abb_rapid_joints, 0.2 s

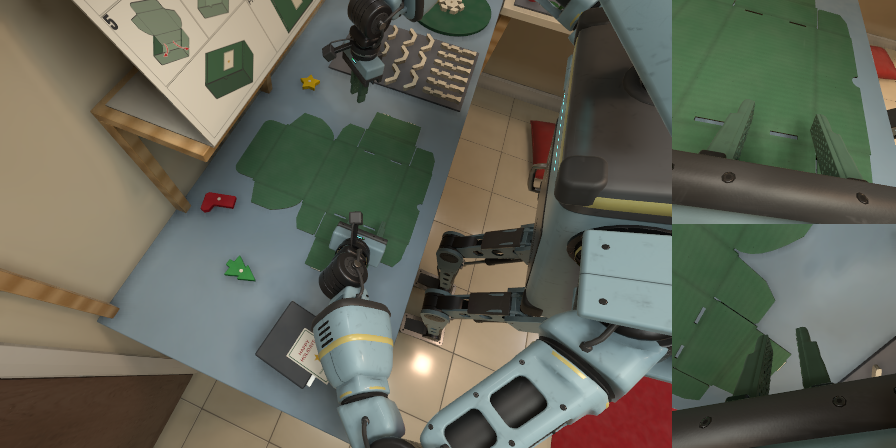R joints 127 36 -116 94 -81 71 4, 538 -204 101, 1 0 -100, 77 -63 1, 25. L joints 83 59 -90 115 -61 31 -70, 388 105 37, -1 -85 -52, -100 1 0, 56. Torso joints 422. Base. Camera 369 444 726, 12 -40 -91, -93 -38 5
T_ROB_R: MoveAbsJ [127.1,35.5,-115.5,93.6,-81.2,71.2,3.7], vmax, fine, tool0;
T_ROB_R: g_MoveTo 24.5;
T_ROB_L: MoveAbsJ [82.8,59.0,-90.2,115.4,-60.7,30.7,-69.5], vmax, fine, tool0;
T_ROB_L: g_MoveTo 56.2;
Set_torso [422.3];
Set_base [0.0,0.0,0.0];

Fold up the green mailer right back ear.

T_ROB_R: MoveAbsJ [125.9,35.8,-117.9,93.9,-82.4,68.3,27.8], vmax, fine, tool0;
T_ROB_L: MoveAbsJ [82.8,59.0,-90.2,115.3,-60.7,30.7,-69.5], vmax, fine, tool0;
Set_base [0.0,0.1,0.0];
